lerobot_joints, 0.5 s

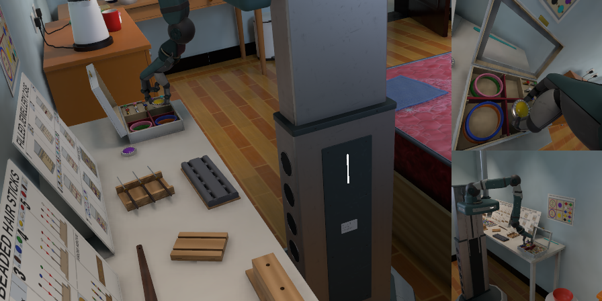R joints -51 72 115 -44 0, 334 356 71, 0 1 -100, 64 77 1, 26, tips 15 16 124, 15 71 125, 6 44 71. Torso joints 881. Base. Camera -1068 518 615, 86 -21 -47, -31 -94 -14
{"j1.pos": -50.6, "j2.pos": 71.7, "j3.pos": 114.5, "j4.pos": -43.7, "j5.pos": 0.3, "grip.pos": 27, "thumb_x.pos": 15.4, "thumb_y.pos": 16.5, "thumb_z.pos": 124.5, "index_x.pos": 14.6, "index_y.pos": 71.3, "index_z.pos": 125.3, "middle_x.pos": 5.9, "middle_y.pos": 43.6, "middle_z.pos": 70.6, "t1.pos": 881.2, "forward.pos": 0.0, "left.pos": 0.0, "turn_left.pos": 0.0}

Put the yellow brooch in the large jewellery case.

{"j1.pos": -49.9, "j2.pos": 74.1, "j3.pos": 112.4, "j4.pos": -44.0, "j5.pos": 0.0, "grip.pos": 12, "thumb_x.pos": 14.9, "thumb_y.pos": 20.3, "thumb_z.pos": 124.7, "index_x.pos": 15.2, "index_y.pos": 67.0, "index_z.pos": 124.6, "middle_x.pos": 5.8, "middle_y.pos": 43.6, "middle_z.pos": 70.6, "t1.pos": 881.1, "forward.pos": 5.7, "left.pos": 0.0, "turn_left.pos": 0.0}
